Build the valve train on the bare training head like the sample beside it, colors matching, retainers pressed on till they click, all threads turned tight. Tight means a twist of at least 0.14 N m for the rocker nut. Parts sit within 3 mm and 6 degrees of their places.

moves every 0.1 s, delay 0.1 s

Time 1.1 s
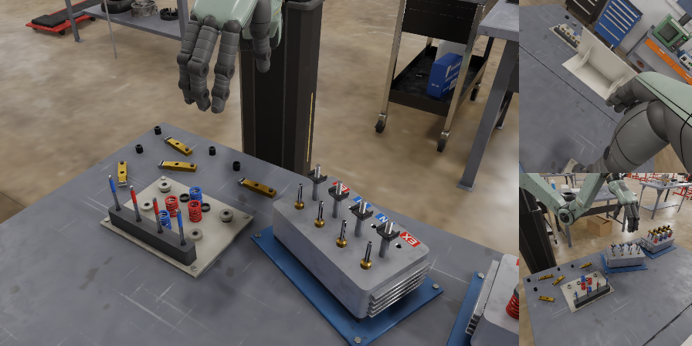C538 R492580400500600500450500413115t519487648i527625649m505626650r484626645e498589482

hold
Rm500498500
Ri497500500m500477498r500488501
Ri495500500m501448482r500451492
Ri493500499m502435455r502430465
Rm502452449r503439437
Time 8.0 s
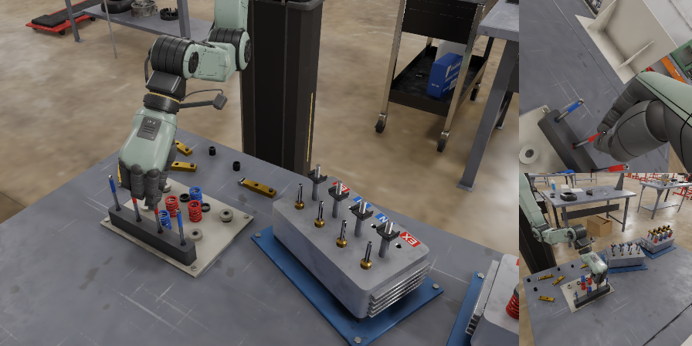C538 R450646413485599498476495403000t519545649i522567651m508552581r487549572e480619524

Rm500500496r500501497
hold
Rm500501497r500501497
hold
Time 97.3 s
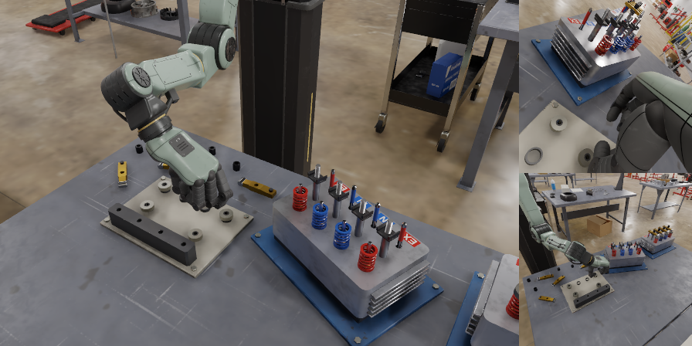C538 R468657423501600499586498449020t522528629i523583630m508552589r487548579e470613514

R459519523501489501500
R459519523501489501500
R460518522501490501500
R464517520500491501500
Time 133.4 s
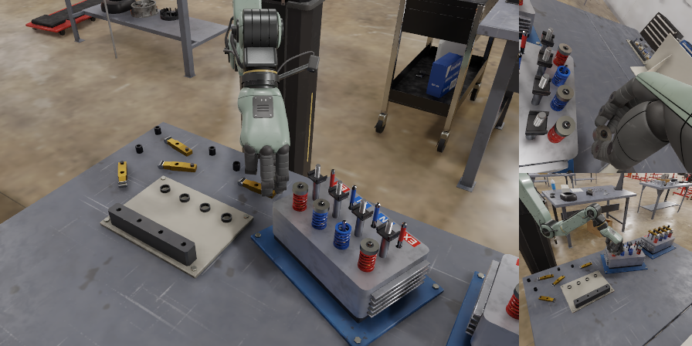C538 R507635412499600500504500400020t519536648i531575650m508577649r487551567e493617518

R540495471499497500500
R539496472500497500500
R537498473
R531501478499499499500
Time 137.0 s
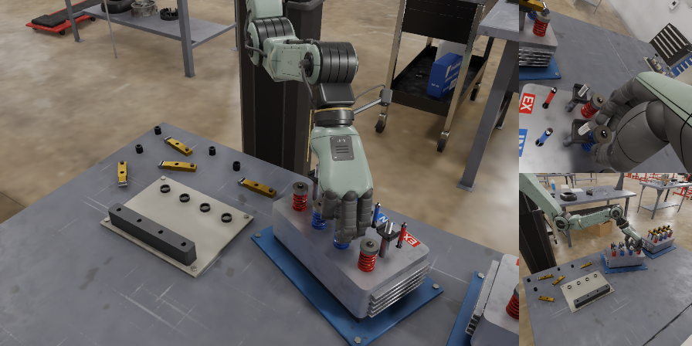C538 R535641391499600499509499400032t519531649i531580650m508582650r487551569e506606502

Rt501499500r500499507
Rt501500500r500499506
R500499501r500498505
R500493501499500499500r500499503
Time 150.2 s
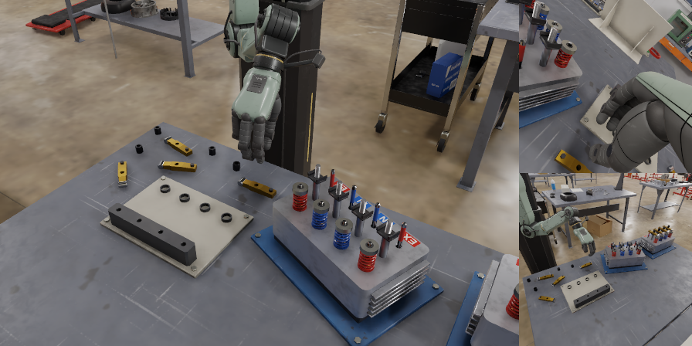C538 R499649457499600496454496411032t519530649i531582650m508582650r487549580e489627562

R494534511501505500500
R498524504
R500512501
R500504500
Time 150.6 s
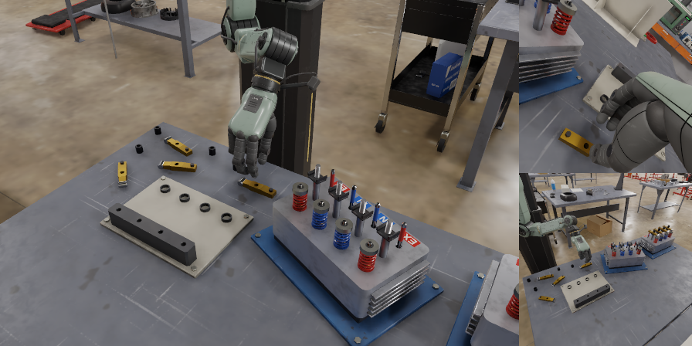C538 R497662461499600497448497414032t519530649i531582650m508582650r487549580e486627571

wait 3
R499500500
B500500501
R499500500 B500500503
R499500500 B500500504
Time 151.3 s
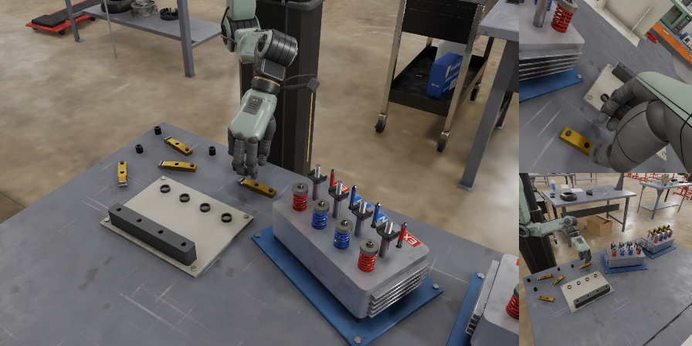C538 R497662461499600497449497414032t519530649i531582650m508582650r487549580e486627571

R498500500500501501500 B499500504
R497500499 B499500505
R497500499499501500500 B499500506
R496500500 B499500507
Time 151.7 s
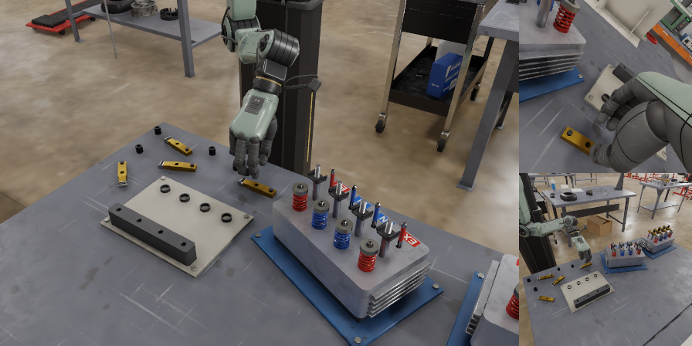C538 R498662461498600497449497414032t519530649i531582650m508582650r487549580e486627571

R494500500500501500500 B499500508
R494500499500502500500 B499500509
R494500499 B499500509
R492500499500502500500 B499500510
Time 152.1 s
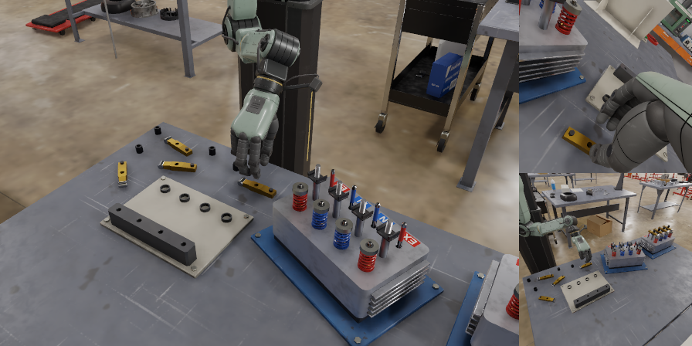C538 R498662461498600497449496414032t519530649i531582650m508582650r487549580e487627571

R491500499 B499500511
R491500499500502500500 B499500512
R491500499500502500500 B499500513
R490500498500502500500 B499500514
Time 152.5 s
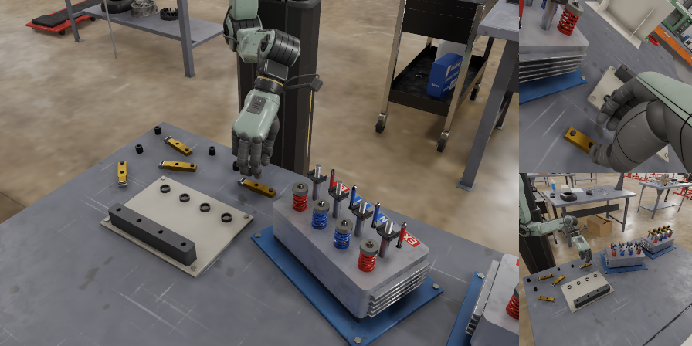C538 R499662461499600497450496414032t519530649i531582650m508582650r487549580e488627572

R489500498500503500500 B498500514
R488500498500503501500 B498500515
R488499499500503501500 B498500516
R487499499500503500500 B498500516
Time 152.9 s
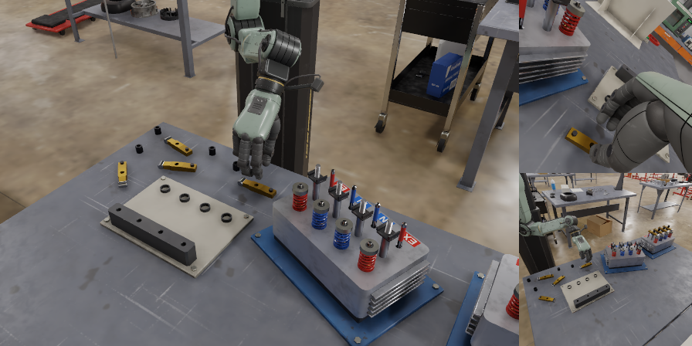C538 R499662461498600497450496413032t519530649i531582650m508582650r487549580e489627572

R486500498500503500500 B498500517
R486500498500503500500 B498500518
R485500498500504500500 B498500518
R484500498500504500500 B498500519
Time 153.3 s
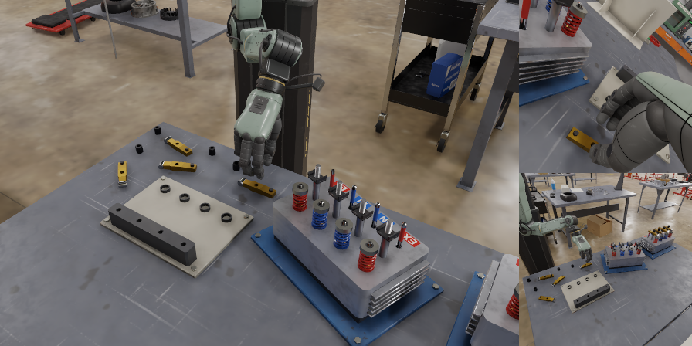C538 R500662461499600497451497413032t519530649i531582650m508582650r487549580e490627572

R484500498500503501500 B498500520
R484500498500504501500 B498500520
R483500498500504500500 B498500520
R482500498500504500500 B497500521
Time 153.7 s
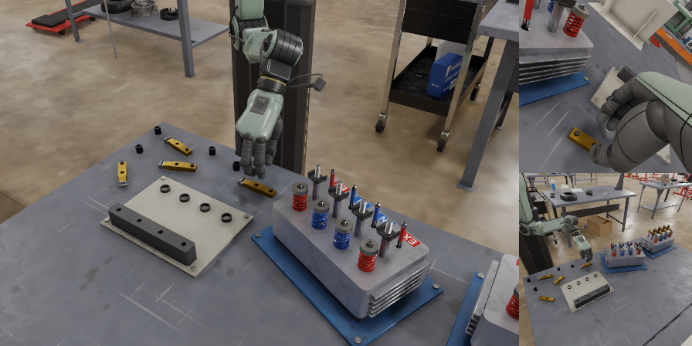C538 R501662461498600497451497413032t519530649i531582650m508582650r487549580e492627572

R482500498500504500500 B497500522
R482500498500504501500 B498500522
R482500498500505501500 B498500522
R481500497500505500500 B497500523
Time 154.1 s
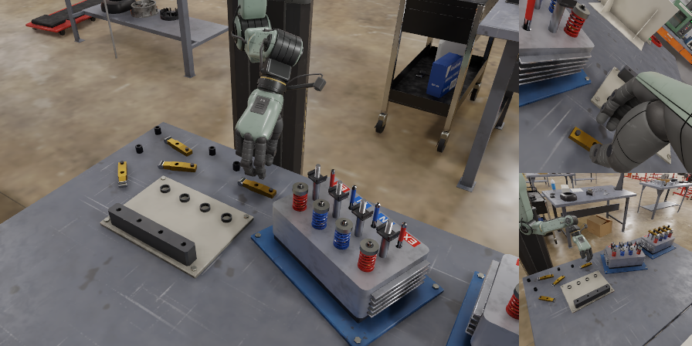C538 R501662461498600497452497413032t519530649i531582650m508582650r487549580e494627573

R480500497500504500500 B497500523
R480499498499504501500 B497500523
R480499498499505501500 B497500524
R480500497500505500500 B498500524
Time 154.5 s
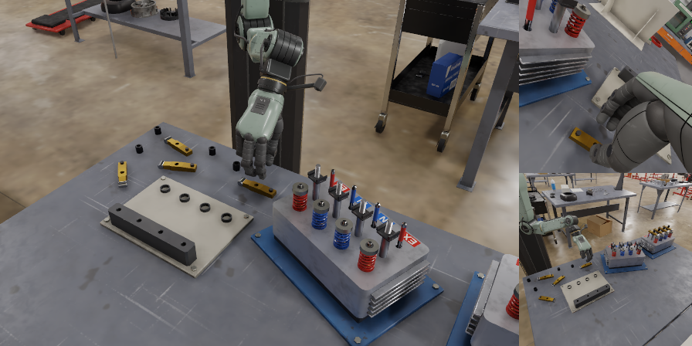C538 R501662461498600497452497412032t519530649i531582650m508582650r487549580e496627573

R480500497500505500500 B498500524
R479500497500505501500 B497500524
R479500497500505501500 B497500525
R479500498500505500500 B497500525
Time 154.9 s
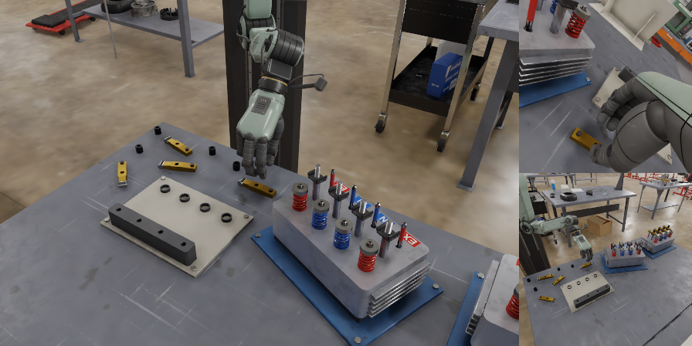C538 R502662461498600497452497413032t519530649i531582650m508582650r487549580e498627574

R479500497500505500500 B497500525
R478500497500505500500 B497500525
R478500497500505501500 B497500525
R478500498500505501500 B497500525
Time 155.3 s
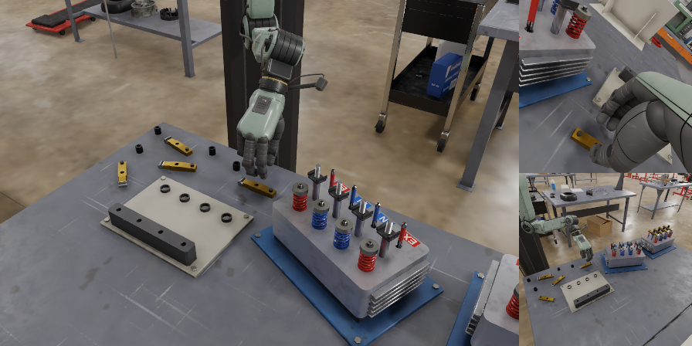C538 R502662461499600497452497413032t519530649i531582650m508582650r487549580e500627574

R478500498500505500500 B497500524
R479500497500505500500 B498500524
R479500497500505501500 B498500525
R479500497500505501500 B497500525
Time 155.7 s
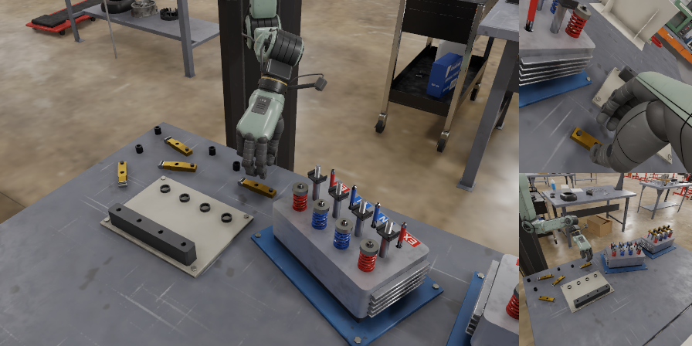C538 R502662461499600497452497413032t519530649i531582650m508582650r487549580e501627574

R479500497500505500500 B497500524
R478499498499505500500 B497500524
R478499498499505501500 B497500524
R479500498500505501500 B497500523
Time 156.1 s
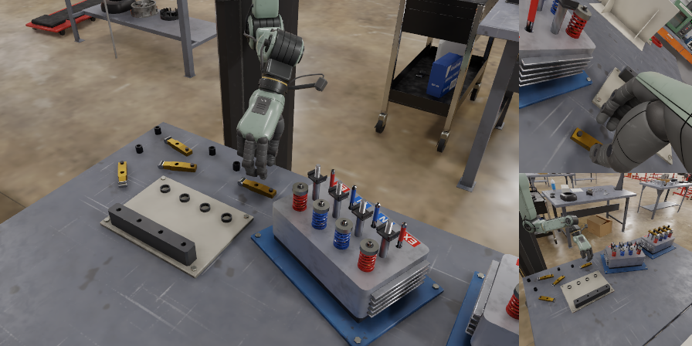C538 R502662461499600497452497413032t519530649i531582650m508582650r487549580e503627574

R480500497500505500500 B498500523
R480500497500505500500 B498500522
R480500498500505501500 B497500522
R480500498500504501500 B497500522
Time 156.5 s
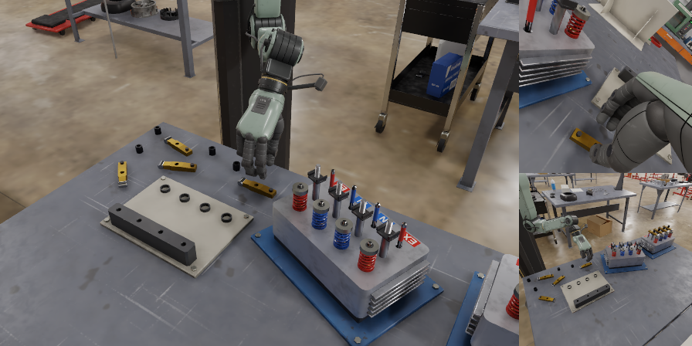C538 R501662461499600497451497413032t519530649i531582650m508582650r487549580e504627574

R481500498500504500500 B498500522
R481500498500504500500 B498500521
R481500497500505501500 B497500520
R482500497500505501500 B497500520
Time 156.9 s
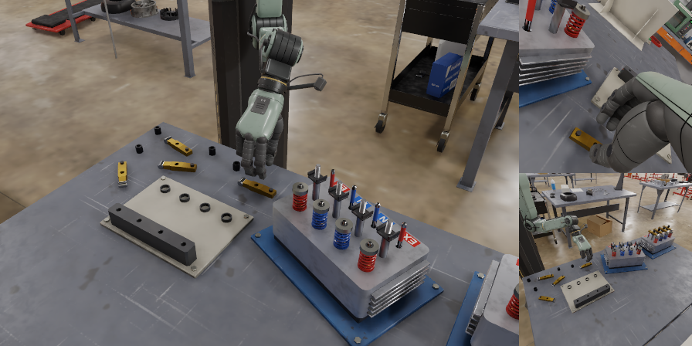C538 R501662461499600497452497413032t519530649i531582650m508582650r487549580e506627575

R482499498500504500500 B498500520
R482499499500504500500 B498500519
R483500498500504501500 B498500518
R484501498500504501500 B498500518
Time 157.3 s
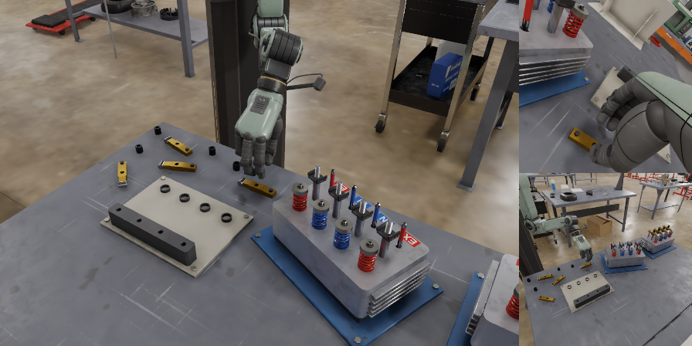C538 R501662461499600497451497413032t519530649i531582650m508582650r487549580e507627574

R484500498500504500500 B498500517
R484500499500503500500 B498500516
R485500499500503500500 B498500515
R486500499500503500500 B499500515
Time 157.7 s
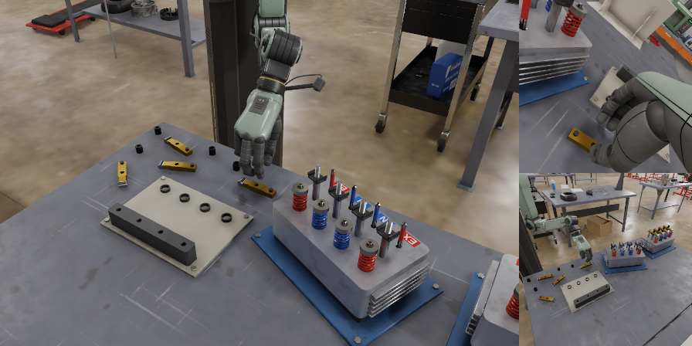C538 R500662461499600497451497413032t519530649i531582650m508582650r487549580e507627575

R486500498500503501500 B499500514
R487500498500503501500 B498500513
R488499499500503500500 B498500512
R488499499500503500500 B499500512
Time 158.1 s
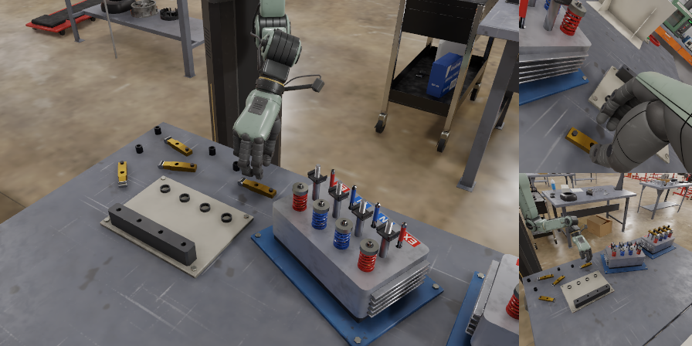C538 R499663461498600497450497413032t519530649i531582650m508582650r487549580e508627575

R489500499500503500500 B499500511
R490500499500503500500 B499500510
R491500499 B499500509
R491500499500502501500 B499500509
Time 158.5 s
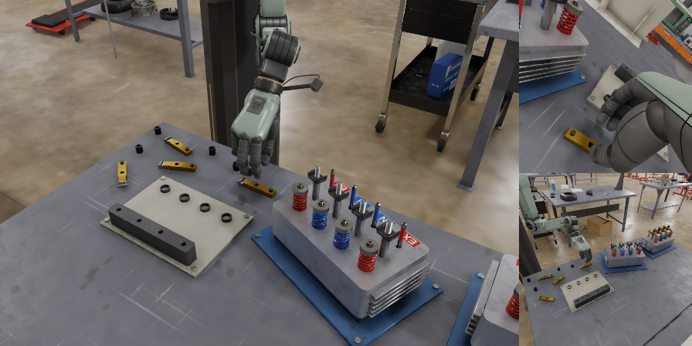C538 R499662461499600497449497414032t519530649i531582650m508582650r487549580e508627574

R492500499 B499500508
R493500500500502500500 B499500507
R493500500 B499500505
R494500500500501500500 B500500505
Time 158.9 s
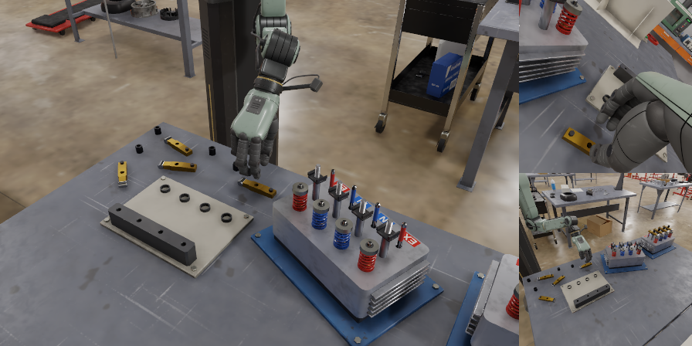C538 R498662461498600497449497414032t519530649i531582650m508582650r487549580e508627574

R494500500500501500500 B500500504
R496500499500501500500 B500500503
R497500499500501500500
R497500500 B500500501
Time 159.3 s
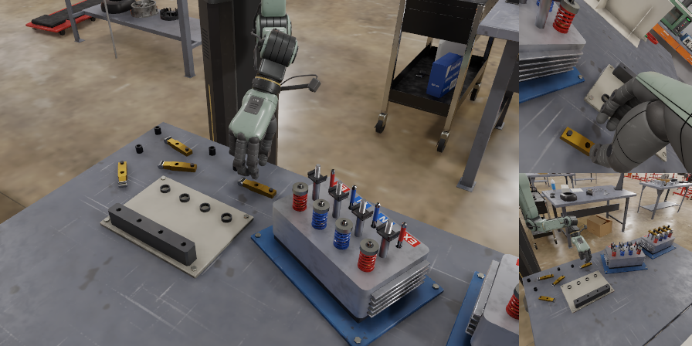C538 R497662461498600497449497414032t519530649i531582650m508582650r487549580e509627574

R497500500500501500500
hold
R499500500
hold
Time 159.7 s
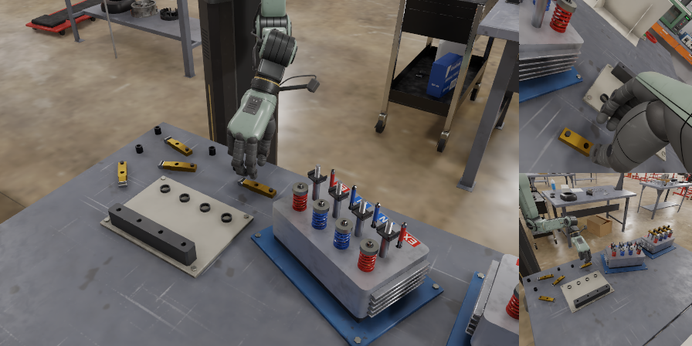C538 R496662461498600497448497415032t519530649i531582650m508582650r487549580e509627574

hold
R501506500
R501512501
R501515501
R501516501
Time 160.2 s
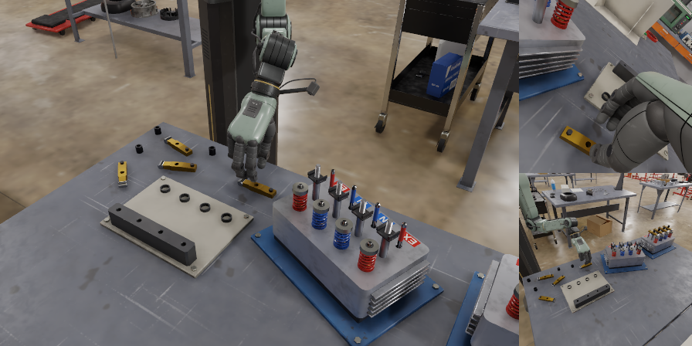C538 R497665461498600497448497415032t519530649i531582650m508582650r487549580e509627575

R500511501
R500504500
hold
hold
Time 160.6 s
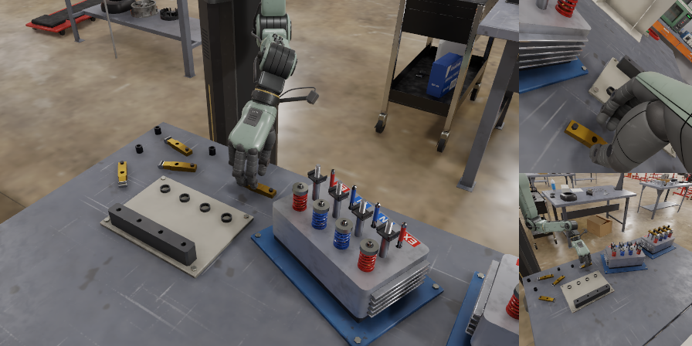C538 R497670461498600497448497415032t519530649i531582650m508582650r487549580e509627576

hold
R500499500
hold
R500499500
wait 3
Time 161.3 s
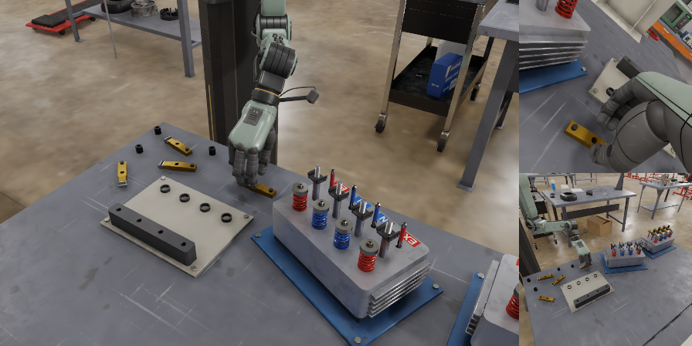C538 R497669461498600497448497415032t519530649i531582650m508582650r487549580e509627576

R500504500
R501508500
R501510500
R500511500
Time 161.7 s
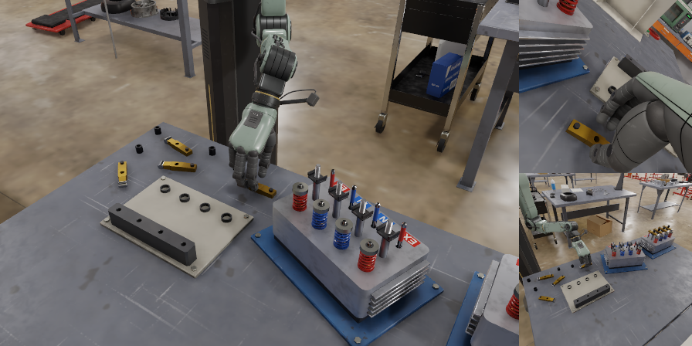C538 R497672461498600497448497415032t519530649i531582650m508582650r487549580e509627576

R500510500
R500508500
hold
hold
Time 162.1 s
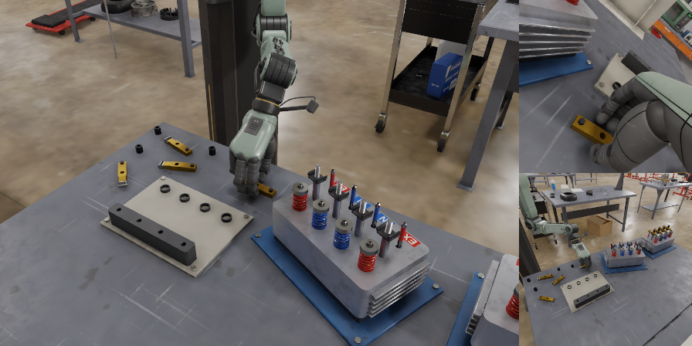C538 R497676461498600498448497415032t519530649i531582650m508582650r487549580e509627576

R500500500
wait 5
R500501500
hold
hold
Rt500504500i500495500m500496500
Rt500506500i500494500m500495500
